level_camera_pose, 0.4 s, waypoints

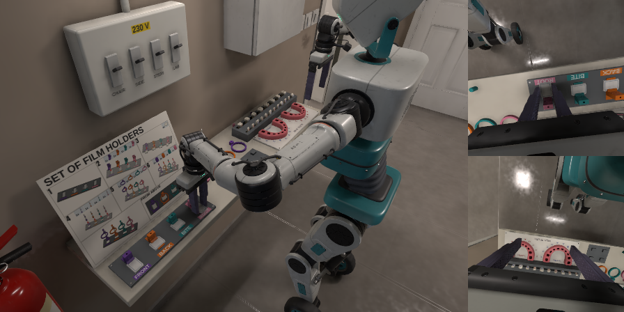R 347 573 1148, 0 100 0, -59 0 -81, 128. L -103 764 676, 0 100 0, -60 0 -80, 30. Base. Camera 795, 1 63 78, 100 -2 0
R587643537500600500441500419128 L474691419500600500440500420030 B500500500

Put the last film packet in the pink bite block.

L474693419500600499440499420028
